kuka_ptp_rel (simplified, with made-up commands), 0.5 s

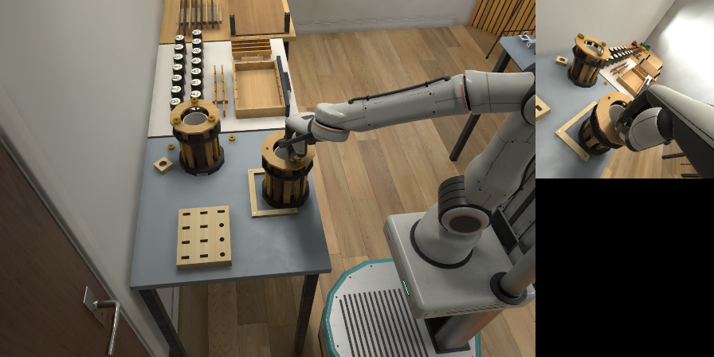R joints 21 -11 129 -60 58 70, 436 -260 1055, 0 -2 -100, 17 -98 2, 0, tips 34 68 171, 33 81 178, 8 79 177, -14 61 79, -31 59 72. Torso joints 528. Base. Camera 618 545 1950, -7 -63 -77, -99 11 0

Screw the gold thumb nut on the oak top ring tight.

PTP_REL {A1 0.04, A2 0.02, A3 -0.03, A4 0.03, A5 -0.02, A6 -0.05}
GRIP(32.3)
SET_thumb({thumb_x -7.2, thumb_y -46.9, thumb_z 15.1})
SET_index({index_x 3.9, index_y 30.3, index_z 7.0})
SET_middle({middle_x 1.5, middle_y 30.5, middle_z 9.7})
SET_ring({ring_x 0.7, ring_y -3.3, ring_z 14.3})
SET_little({little_x 1.0, little_y -2.9, little_z 11.0})
